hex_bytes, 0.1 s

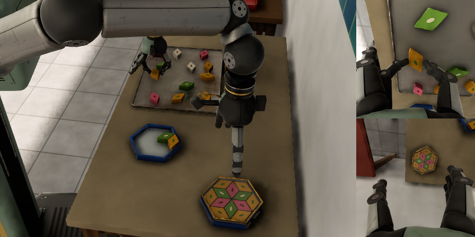R 124 649 666, 0 100 0, -3 0 100, 126, tips 0 -75 145, 23 74 147, 0 74 147, -23 74 147. L -83 894 1317, -1 100 1, 99 1 -13, 27, tips 0 24 145, 23 -86 142, 0 -22 147, -23 -88 141. Base. Camera 1741, 0 65 76, 100 0 0

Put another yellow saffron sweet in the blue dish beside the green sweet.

80080080080080080000080080080080080080080080080080080080079481B79E7FF7FC7D6E61800800800800800800800800800800800800800800800
